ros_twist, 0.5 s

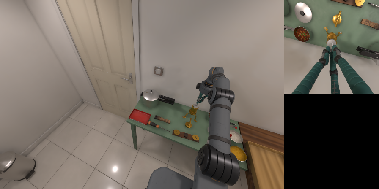R 755 10 236, 8 1 -100, -86 51 -6, 11. Base. Camera 14 202 922, 64 29 -71, 41 -91 0

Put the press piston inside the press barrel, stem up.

twist: {linear: {x: 0.001, y: 0.000, z: -0.006}, angular: {x: 0.00, y: 0.00, z: 0.00}}
gripper: {position: 0.000}
cmd_vel: {linear: {x: 0.000, y: 0.000}, angular: {z: 0.000}}
